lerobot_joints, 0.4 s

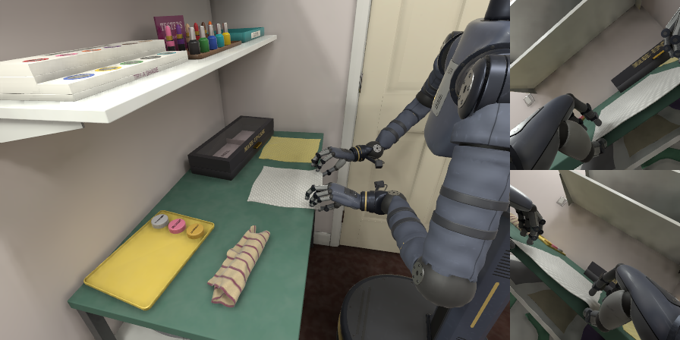R joints 4 55 -60 108 -102 -30 140, 427 -143 473, 61 41 -68, 56 37 74, 33, tips 15 26 125, 21 63 125, 4 85 125, -13 61 122, -28 65 109. L joints 3 26 -74 107 -76 -80 96, 387 66 471, 73 8 -68, -67 -7 -74, 34, tips 15 -26 124, 21 -62 126, 4 -86 125, -13 -65 121, -27 -71 109. Torso joints 730. Base. Camera 230 784 1021, 40 -77 -50, -90 -44 -6
{"right_j1.pos": 3.9, "right_j2.pos": 54.8, "right_j3.pos": -59.8, "right_j4.pos": 107.7, "right_j5.pos": -102.0, "right_j6.pos": -29.9, "right_j7.pos": 140.0, "right_grip.pos": 34, "right_thumb_x.pos": 15.2, "right_thumb_y.pos": 26.4, "right_thumb_z.pos": 124.6, "right_index_x.pos": 20.5, "right_index_y.pos": 62.8, "right_index_z.pos": 125.2, "right_middle_x.pos": 4.2, "right_middle_y.pos": 85.2, "right_middle_z.pos": 125.2, "right_ring_x.pos": -12.7, "right_ring_y.pos": 61.1, "right_ring_z.pos": 122.0, "right_little_x.pos": -27.9, "right_little_y.pos": 64.6, "right_little_z.pos": 109.3, "left_j1.pos": 2.6, "left_j2.pos": 25.8, "left_j3.pos": -74.4, "left_j4.pos": 107.0, "left_j5.pos": -76.3, "left_j6.pos": -80.3, "left_j7.pos": 96.3, "left_grip.pos": 35, "left_thumb_x.pos": 15.4, "left_thumb_y.pos": -25.5, "left_thumb_z.pos": 124.5, "left_index_x.pos": 21.3, "left_index_y.pos": -62.0, "left_index_z.pos": 125.8, "left_middle_x.pos": 4.0, "left_middle_y.pos": -86.2, "left_middle_z.pos": 125.3, "left_ring_x.pos": -12.7, "left_ring_y.pos": -65.1, "left_ring_z.pos": 121.2, "left_little_x.pos": -27.4, "left_little_y.pos": -70.5, "left_little_z.pos": 109.4, "t1.pos": 729.8, "forward.pos": 0.0, "left.pos": 0.0, "turn_left.pos": 0.0}

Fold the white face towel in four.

{"right_j1.pos": 8.1, "right_j2.pos": 56.7, "right_j3.pos": -64.0, "right_j4.pos": 105.8, "right_j5.pos": -110.8, "right_j6.pos": -30.8, "right_j7.pos": 150.8, "right_grip.pos": 23, "right_thumb_x.pos": 15.3, "right_thumb_y.pos": 34.4, "right_thumb_z.pos": 124.6, "right_index_x.pos": 20.5, "right_index_y.pos": 55.4, "right_index_z.pos": 125.3, "right_middle_x.pos": 4.2, "right_middle_y.pos": 85.0, "right_middle_z.pos": 125.2, "right_ring_x.pos": -12.7, "right_ring_y.pos": 51.5, "right_ring_z.pos": 122.1, "right_little_x.pos": -27.5, "right_little_y.pos": 56.1, "right_little_z.pos": 109.3, "left_j1.pos": 2.5, "left_j2.pos": 26.0, "left_j3.pos": -74.7, "left_j4.pos": 106.7, "left_j5.pos": -77.7, "left_j6.pos": -80.6, "left_j7.pos": 97.1, "left_grip.pos": 24, "left_thumb_x.pos": 15.5, "left_thumb_y.pos": -31.8, "left_thumb_z.pos": 124.5, "left_index_x.pos": 21.3, "left_index_y.pos": -51.5, "left_index_z.pos": 125.9, "left_middle_x.pos": 4.1, "left_middle_y.pos": -86.4, "left_middle_z.pos": 125.3, "left_ring_x.pos": -12.7, "left_ring_y.pos": -58.6, "left_ring_z.pos": 121.3, "left_little_x.pos": -27.5, "left_little_y.pos": -62.5, "left_little_z.pos": 109.4, "t1.pos": 729.8, "forward.pos": 0.0, "left.pos": 0.0, "turn_left.pos": 0.0}
